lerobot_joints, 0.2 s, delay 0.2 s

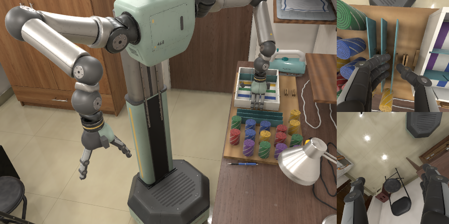R joints -12 119 3 106 -72 24 23, 420 -524 1187, 0 0 -100, 0 100 0, 126, tips 0 -75 145, 23 74 147, 0 74 147, -23 74 147. L joints 52 82 -98 114 -42 -18 58, 324 400 860, 8 -10 -99, -58 81 -12, 14, tips 0 17 145, 23 -15 147, 0 -15 147, -23 -15 147. Torso joints 884. Base. Camera 1081 -757 1880, -63 47 -61, 64 76 -7
{"right_j1.pos": -11.6, "right_j2.pos": 118.9, "right_j3.pos": 2.5, "right_j4.pos": 105.5, "right_j5.pos": -71.9, "right_j6.pos": 24.4, "right_j7.pos": 23.1, "right_grip.pos": 100, "right_thumb_x.pos": 0.0, "right_thumb_y.pos": -75.3, "right_thumb_z.pos": 145.1, "right_index_x.pos": 23.0, "right_index_y.pos": 73.6, "right_index_z.pos": 146.7, "right_middle_x.pos": 0.0, "right_middle_y.pos": 73.6, "right_middle_z.pos": 146.7, "right_ring_x.pos": -23.0, "right_ring_y.pos": 73.6, "right_ring_z.pos": 146.7, "left_j1.pos": 52.2, "left_j2.pos": 81.6, "left_j3.pos": -97.6, "left_j4.pos": 113.9, "left_j5.pos": -42.4, "left_j6.pos": -18.3, "left_j7.pos": 57.9, "left_grip.pos": 11, "left_thumb_x.pos": 0.0, "left_thumb_y.pos": 16.8, "left_thumb_z.pos": 144.7, "left_index_x.pos": 23.0, "left_index_y.pos": -14.7, "left_index_z.pos": 146.8, "left_middle_x.pos": 0.0, "left_middle_y.pos": -15.1, "left_middle_z.pos": 146.7, "left_ring_x.pos": -23.0, "left_ring_y.pos": -14.8, "left_ring_z.pos": 146.8, "t1.pos": 884.5, "forward.pos": 0.0, "left.pos": 0.0, "turn_left.pos": 0.0}

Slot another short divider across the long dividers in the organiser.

{"right_j1.pos": -11.4, "right_j2.pos": 118.8, "right_j3.pos": 2.4, "right_j4.pos": 105.6, "right_j5.pos": -71.9, "right_j6.pos": 24.4, "right_j7.pos": 23.1, "right_grip.pos": 100, "right_thumb_x.pos": 0.0, "right_thumb_y.pos": -75.3, "right_thumb_z.pos": 145.1, "right_index_x.pos": 23.0, "right_index_y.pos": 73.6, "right_index_z.pos": 146.8, "right_middle_x.pos": 0.0, "right_middle_y.pos": 73.6, "right_middle_z.pos": 146.8, "right_ring_x.pos": -23.0, "right_ring_y.pos": 73.6, "right_ring_z.pos": 146.8, "left_j1.pos": 50.0, "left_j2.pos": 77.4, "left_j3.pos": -98.1, "left_j4.pos": 106.1, "left_j5.pos": -39.0, "left_j6.pos": -16.1, "left_j7.pos": 54.9, "left_grip.pos": 11, "left_thumb_x.pos": 0.0, "left_thumb_y.pos": 17.4, "left_thumb_z.pos": 144.7, "left_index_x.pos": 23.0, "left_index_y.pos": -14.8, "left_index_z.pos": 146.8, "left_middle_x.pos": 0.0, "left_middle_y.pos": -15.7, "left_middle_z.pos": 146.7, "left_ring_x.pos": -23.0, "left_ring_y.pos": -14.9, "left_ring_z.pos": 146.7, "t1.pos": 884.5, "forward.pos": 0.0, "left.pos": -0.1, "turn_left.pos": 0.0}
